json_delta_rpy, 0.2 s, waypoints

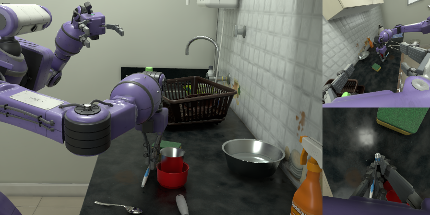R 573 -71 34, 1 3 -100, 97 -23 1, 8. L 396 279 384, 48 -83 -27, -88 -46 -12, 128. Camera 548 -1108 505, 5 96 -28, 100 -4 3

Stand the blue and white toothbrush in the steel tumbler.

{"right": {"position": {"x": 14.4, "y": -10.4, "z": 77.4}, "rotation": {"roll": 11.9, "pitch": -4.0, "yaw": -9.1}, "grip": 0.00}, "left": {"position": {"x": -0.6, "y": -0.3, "z": 0.3}}}
